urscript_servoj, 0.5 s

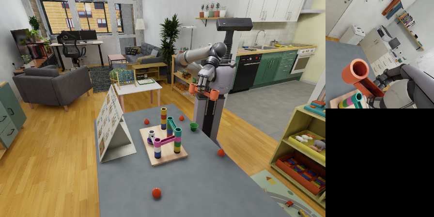R joints 139 50 65 83 -107 -93 70, 554 -325 358, 11 -11 -99, 66 -73 16, 17, tips 12 24 104, 20 54 105, 5 54 104, -9 37 47. Torso joints 723. Base. Camera 1197 -569 636, -87 7 -49, 9 100 0
servoj([2.4212, 0.8714, 1.1266, 1.4437, -1.8641, -1.6276, 1.2156])
rq_move(200)
set_thumb([0.012, 0.024, 0.104])
set_index([0.020, 0.054, 0.105])
set_middle([0.005, 0.054, 0.104])
set_ring([-0.009, 0.037, 0.047])
set_torso([0.723])
set_base([0.000, 0.000, 0.0000])

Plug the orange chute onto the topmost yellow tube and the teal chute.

servoj([2.4616, 1.0297, 1.0635, 1.5804, -1.9059, -1.6922, 1.3084])
rq_move(247)
set_thumb([0.014, 0.037, 0.100])
set_index([0.019, 0.048, 0.103])
set_middle([0.005, 0.048, 0.102])
